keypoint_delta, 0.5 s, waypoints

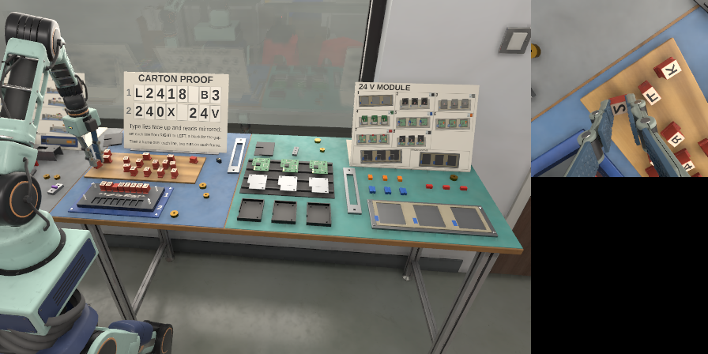R -626 703 1089, 0 100 1, 43 -1 90, 20. Base. Camera 746, -1 59 81, 100 2 0

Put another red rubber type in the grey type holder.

R524463477511499500500500484 B500500500
